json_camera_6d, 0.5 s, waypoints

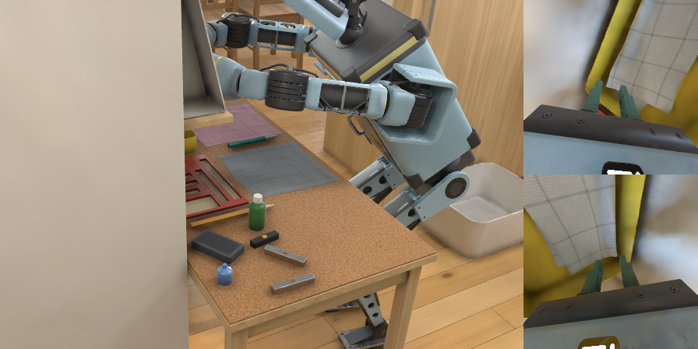R -416 -205 1789, -60 74 30, -60 -17 -78, 30. L -317 -111 1631, -58 77 28, 61 18 77, 30. Base. Camera 796, 4 -87 -50
{"right": {"position": [-0.416, -0.205, 1.789], "rotation": [0.525, 0.650, -0.550, -0.603, -0.172, -0.779], "gripper": 0.030}, "left": {"position": [-0.317, -0.111, 1.631], "rotation": [-0.544, -0.618, 0.567, 0.608, 0.176, 0.775], "gripper": 0.030}, "base": [0.000, 0.000, 0.000]}

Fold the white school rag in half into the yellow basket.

{"right": {"position": [-0.371, -0.248, 1.792], "rotation": [0.545, 0.638, -0.544, -0.641, -0.101, -0.761], "gripper": 0.030}, "left": {"position": [-0.272, -0.153, 1.634], "rotation": [-0.559, -0.608, 0.564, 0.646, 0.107, 0.756], "gripper": 0.030}, "base": [0.000, 0.000, 0.000]}
